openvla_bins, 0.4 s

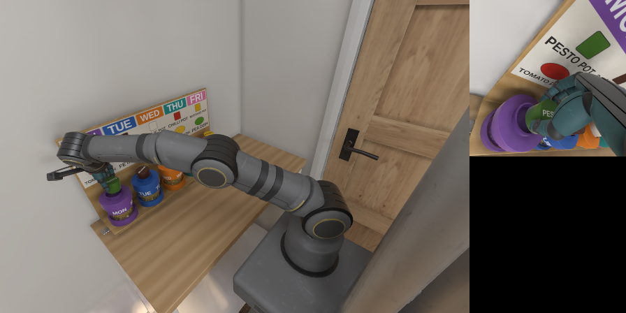R -390 82 655, 2 82 58, -35 -54 77, 30, tips 13 18 104, 20 57 104, 3 64 105. Base. Camera 1486, -2 -82 -58

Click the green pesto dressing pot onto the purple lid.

126 130 128 132 130 126 50 127 119 134 128 134 132 128 131 129 128 128 128
